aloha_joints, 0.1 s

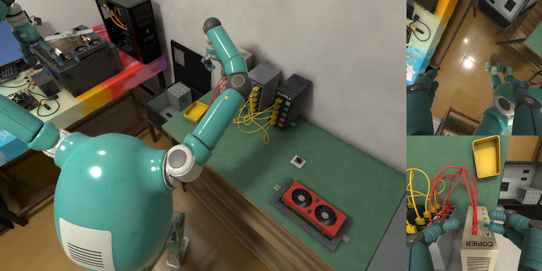R joints 134 59 -82 65 100 -101 -28, 636 -227 1027, 10 -7 -99, 44 90 -2, 45, tips 0 -32 129, 12 30 131, -12 30 130. L joints 47 146 4 83 -35 115 -77, 329 389 1221, 0 0 -100, 0 -100 0, 126, tips 0 75 145, 12 -74 147, -12 -74 147. Torso joints 362. Base. Camera -270 -421 1722, 59 19 -79, 25 -97 -4
[0.826, 2.557, 0.075, 1.455, -0.615, 2.006, -1.346, 1.00, 0.000, 0.075, 0.145, 0.012, -0.074, 0.147, -0.012, -0.074, 0.147, 2.334, 1.024, -1.436, 1.137, 1.740, -1.760, -0.488, 0.36, 0.000, -0.032, 0.129, 0.012, 0.030, 0.131, -0.012, 0.030, 0.130, 0.362, 0.000, 0.000, 0.000]

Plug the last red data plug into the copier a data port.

[0.826, 2.556, 0.075, 1.456, -0.616, 2.006, -1.346, 1.00, 0.000, 0.075, 0.145, 0.012, -0.074, 0.147, -0.012, -0.074, 0.147, 2.357, 1.073, -1.398, 1.314, 1.780, -1.795, -0.343, 0.36, 0.000, -0.031, 0.130, 0.012, 0.030, 0.131, -0.012, 0.030, 0.130, 0.362, 0.000, 0.000, 0.000]
